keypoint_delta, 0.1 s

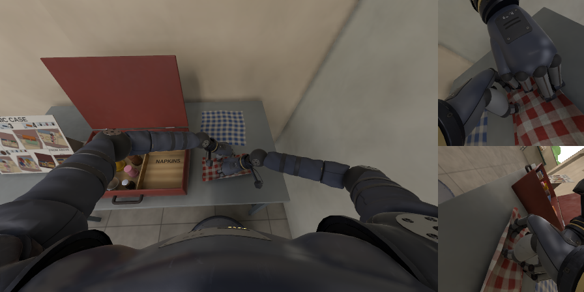R 44 710 282, -8 97 23, -98 -4 -18, 35, tips 14 22 125, 24 73 126, 6 70 125, -10 40 66, -21 39 60. L 33 710 356, 1 100 0, -99 1 -17, 34, tips 15 -20 125, 24 -70 126, 6 -69 126, -10 -40 66, -21 -39 60. Base. Head -3 58. Camera 726, 0 85 53, 100 0 0

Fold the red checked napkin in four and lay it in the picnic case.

R501504501490500497510501500t501506500i500495500m500495500r500500500l500500500 L499504500510500501490500498t500495500i500506500m500506500r500500499l500500499 B500500500 E500499
